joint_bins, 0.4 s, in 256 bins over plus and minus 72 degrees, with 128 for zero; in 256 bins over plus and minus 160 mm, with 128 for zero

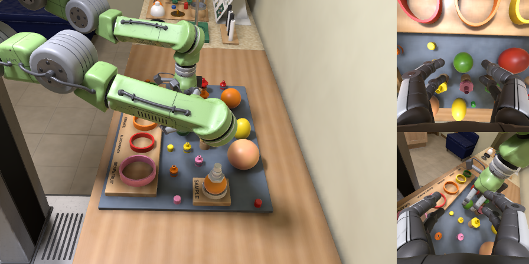R joints 15 18 64 1 119 -155 16, 513 -130 1067, -30 82 -49, 79 50 36, 80, tips 18 -48 146, 18 47 147, -18 47 147, -18 -47 147. L joints -24 7 59 30 39 -117 -27, 535 -3 953, 0 0 -100, 0 100 0, 69, tips 18 42 146, 18 -42 146, -18 -42 146, -18 42 146. Torso joints 829. Base. Camera 519 -843 1604, 6 76 -65, 100 -3 6

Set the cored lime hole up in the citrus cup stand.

131 125 117 128 141 144 138 161 128 128 128 128 128 128 128 128 128 128 128 128 128 128 128 128 128 128 128 140 128 128 128 128 128 128 128 128 128 128 128 128 128 128 128 128
